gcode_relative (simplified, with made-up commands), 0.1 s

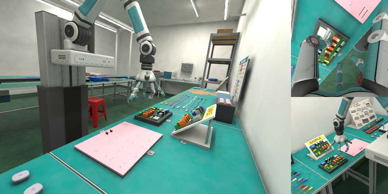R 509 86 116, 1 0 -100, -93 37 -1, 69, tips 0 -43 146, 111 -36 130, 25 34 147, -25 34 146, -113 -37 129. Base. Camera 850 -522 275, -47 86 -22, 86 50 9

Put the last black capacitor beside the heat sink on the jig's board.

G91 G1 X-18.0 Y-16.3 Z0.0 A0.4 B0.2 C-3.6 S69.9
